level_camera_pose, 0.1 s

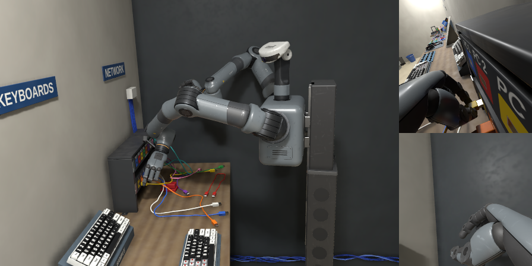R -103 235 1797, -85 31 42, 13 -65 74, 9, tips 26 28 124, 25 65 125, 6 44 75, -13 40 67. L -253 566 1419, -35 94 -5, 1 6 100, 0, tips 25 -40 124, 25 -64 126, 6 -43 75, -13 -40 67. Base. Camera 674, -1 25 97, 100 5 0
R474559699415531542513435574009t500500500i500500500m500500500r500500500 L437641605465594495501506600000t500500500i500500500m500500500r500500500 B500500500

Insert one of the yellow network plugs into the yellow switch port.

R474559699415532542513435575009 L436641605465594495502506600000t502478490i498520494
